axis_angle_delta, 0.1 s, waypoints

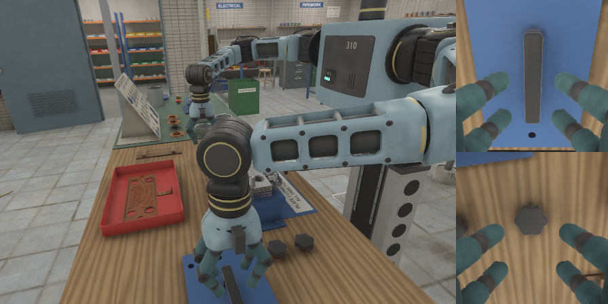R 474 -235 951, 0 0 -100, 99 -11 0, 44, tips 19 -30 131, 19 30 131, -19 30 131, -19 -30 131. L 528 346 938, 0 0 -100, -100 0 0, 35, tips 18 26 131, 19 -26 131, -19 -26 131, -19 26 131. Base. Camera 600 641 1291, -22 -89 -41, -97 25 -3

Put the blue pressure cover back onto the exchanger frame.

right position: 0.0 0.0 0.0; gripper: 4.3; thumb: 0.0 0.0 -0.1; index: 0.0 0.0 0.1; middle: 0.0 0.0 0.1; ring: 0.0 0.0 0.0
left position: -0.1 0.0 -2.8; rotation: -0.94 -0.35 0.02 0.5; gripper: 3.6; thumb: 0.0 0.0 0.0; index: 0.0 0.0 0.0; middle: 0.0 0.0 0.0; ring: 0.0 0.0 0.0
base: 0.0 0.0 0.0
